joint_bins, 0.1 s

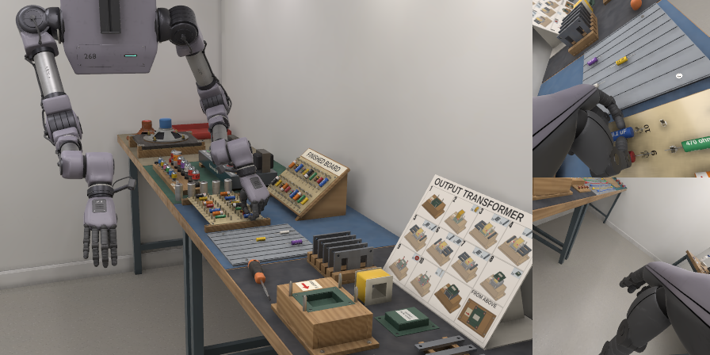R joints 26 -12 61 164 51 -172, 621 -38 901, 0 -1 -100, 100 0 0, 96, tips 15 -12 123, 26 105 124, 5 106 125, -16 106 122, -40 102 103. L joints -35 22 108 1 -54 39, 227 407 828, -24 -6 -97, -88 -42 24, 3, tips 15 -32 108, 22 -57 109, 5 -44 63, -12 -42 56, -28 -40 52. Torso joints 606. Base. Camera 2176 -24 1516, -94 23 -27, 24 97 1

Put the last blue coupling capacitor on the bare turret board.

128 128 128 128 128 128 255 128 128 128 128 128 128 128 128 128 128 128 128 128 128 128 128 128 128 128 128 128 15 128 129 128 128 127 128 128 128 128 128 128 128 128 128 128 128 128 128 128
